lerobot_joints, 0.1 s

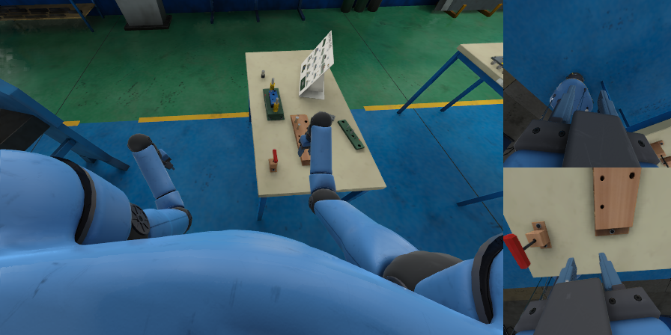R joints -4 29 76 0 -105 -16, 602 -183 155, 0 0 -100, 33 -94 0, 44. L joints 40 10 102 0 -112 19, 393 478 145, 0 0 -100, 85 -52 0, 44. Torso joints 828. Base. Camera 93 10 875, 47 8 -88, 16 -99 0
{"right_j1.pos": -3.6, "right_j2.pos": 28.7, "right_j3.pos": 76.3, "right_j4.pos": 0.1, "right_j5.pos": -105.0, "right_j6.pos": -15.8, "right_grip.pos": 47, "left_j1.pos": 40.1, "left_j2.pos": 10.2, "left_j3.pos": 102.0, "left_j4.pos": 0.1, "left_j5.pos": -112.2, "left_j6.pos": 18.7, "left_grip.pos": 47, "t1.pos": 828.2, "forward.pos": 0.0, "left.pos": 0.0, "turn_left.pos": 0.0}

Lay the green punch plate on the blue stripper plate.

{"right_j1.pos": -3.8, "right_j2.pos": 28.7, "right_j3.pos": 76.4, "right_j4.pos": 0.0, "right_j5.pos": -105.0, "right_j6.pos": -15.7, "right_grip.pos": 47, "left_j1.pos": 40.2, "left_j2.pos": 10.3, "left_j3.pos": 101.8, "left_j4.pos": 0.1, "left_j5.pos": -112.1, "left_j6.pos": 18.6, "left_grip.pos": 47, "t1.pos": 828.2, "forward.pos": 1.7, "left.pos": -38.9, "turn_left.pos": 5.0}
